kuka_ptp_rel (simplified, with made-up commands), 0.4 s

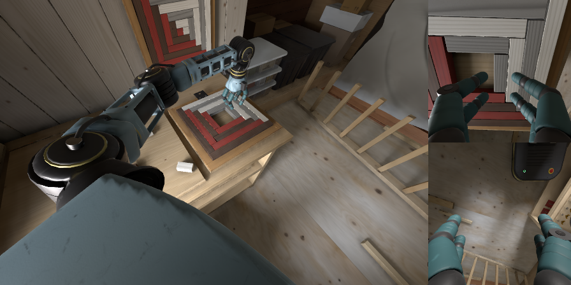R joints 116 98 -97 135 101 -106 -51, 310 -351 209, 0 0 -100, 0 100 0, 112, tips 19 -66 131, 19 66 131, -19 66 131, -19 -66 131. L joints 73 39 -66 63 -108 95 3, 591 305 94, 0 0 -100, 95 -30 0, 34, tips 18 25 131, 19 -25 131, -19 -25 131, -19 25 131. Torso joints 603. Base. Head 38 55. Camera 110 44 552, 45 35 -82, 61 -79 0

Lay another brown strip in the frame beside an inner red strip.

R: PTP_REL {A1 -0.18, A2 -0.22, A3 -0.22, A4 -0.51, A5 -0.20, A6 0.21, A7 -0.32}
L: PTP_REL {A1 0.15, A2 -0.58, A3 -0.14, A4 -0.86, A5 -0.14, A6 -0.04, A7 -0.24}
L: GRIP(34.7)
SET_base({forward 6.8, left -10.9, turn_left 1.73})
